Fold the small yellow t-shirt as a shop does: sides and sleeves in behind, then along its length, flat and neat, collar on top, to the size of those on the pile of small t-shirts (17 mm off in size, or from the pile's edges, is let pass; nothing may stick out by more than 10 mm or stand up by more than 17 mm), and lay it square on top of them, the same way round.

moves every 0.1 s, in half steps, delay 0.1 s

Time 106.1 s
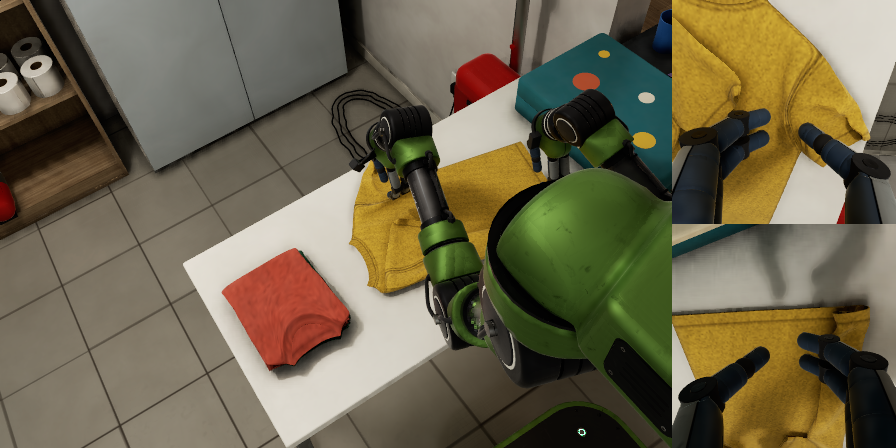C554 R574768460500600500533500406026t500478646i512521646m488521646e628736376 L497768461500600500451500587026t500522645i512479646m488479646e525724362

hold
R498500507 L498500507
R494502519 L495502516
R490504533 L489504531
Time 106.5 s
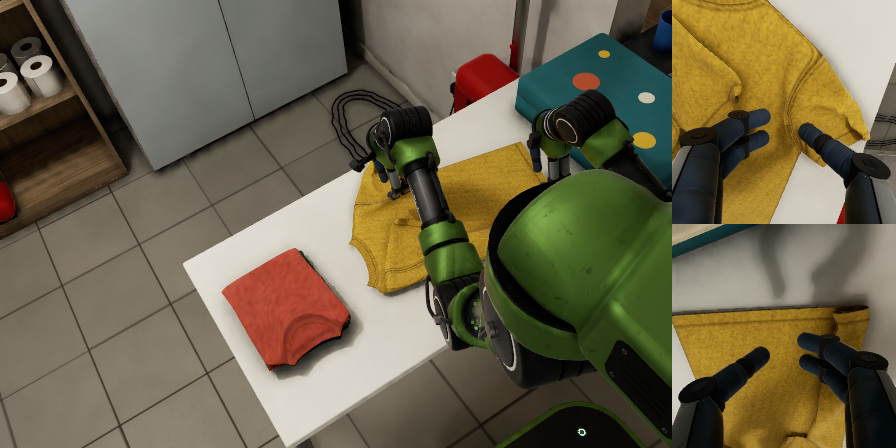C554 R574768460500600500533500406026t500478646i512521646m488521646e628736376 L497768461500600500451500587026t500522645i512479646m488479646e525724363

R485506545 L485506543500502500500
R482508553 L483508550
R482508554502502499500 L484508552
R482508554 L484508552500502500500
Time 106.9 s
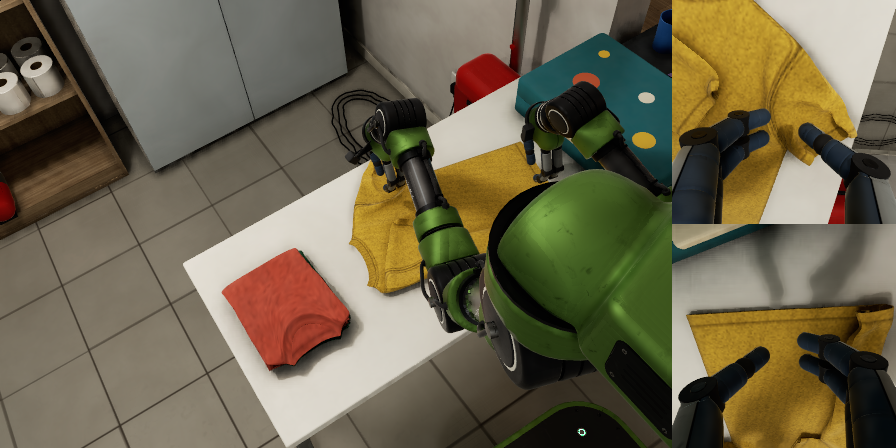C554 R572769467500600500533500406026t500478646i512521646m488521646e624735381 L495769468500600499451501587026t500522645i512479646m488479646e523719369

R482508554 L484508552
R480508555 L481508551503502501500
R480508555 L481508551503502501500
R480508555500502500500 L482508553
